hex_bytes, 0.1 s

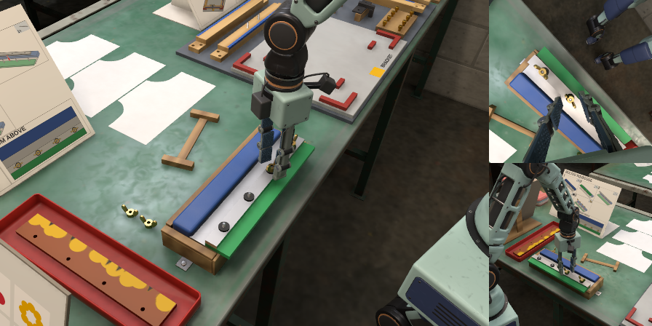R 87 607 624, 0 100 -1, 50 -1 -87, 40. Base. Camera 1520, 4 70 71, 100 -5 0

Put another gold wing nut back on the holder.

7E67FD7997FF8017C7B56800800800
